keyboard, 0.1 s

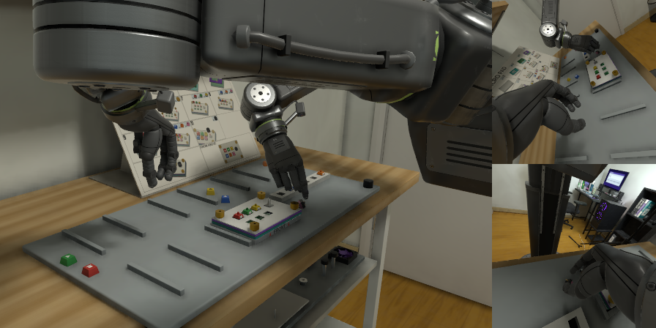R 119 313 839, 37 93 5, 14 0 -99, 11, tips 12 23 104, 13 56 105, 6 37 62, -8 34 56, -18 33 50. L -124 222 639, 0 100 0, -32 0 -95, 21, tips 13 -23 104, 20 -56 106, 5 -57 105, -9 -34 55, -18 -33 50. Base. Camera 361, 1 30 95, 100 -3 0

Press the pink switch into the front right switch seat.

-
